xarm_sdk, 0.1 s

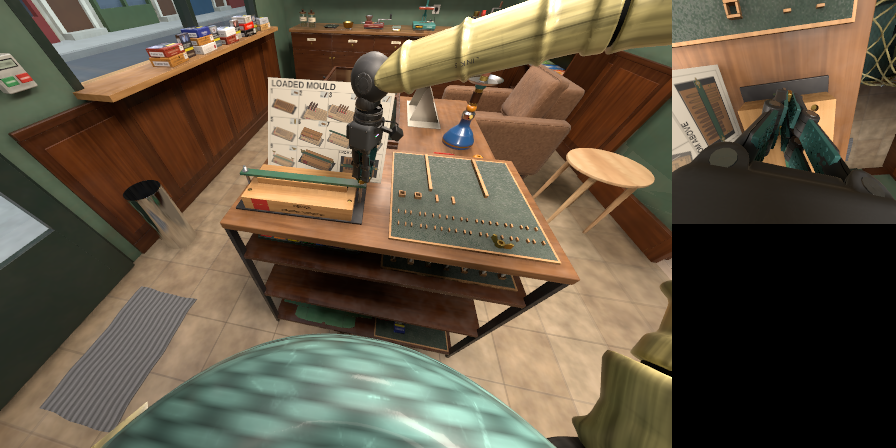R 660 5 121, 0 0 -100, -89 45 0, 4. Camera 128 10 492, 66 9 -74, 13 -99 0
arm.set_servo_cartesian([660.4, 4.9, 120.9, -179.8, 0.0, -116.9])
arm.set_gripper_position(32)

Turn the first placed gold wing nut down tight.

arm.set_servo_cartesian([659.4, 5.5, 120.7, -179.8, 0.0, -144.4])
arm.set_gripper_position(0)
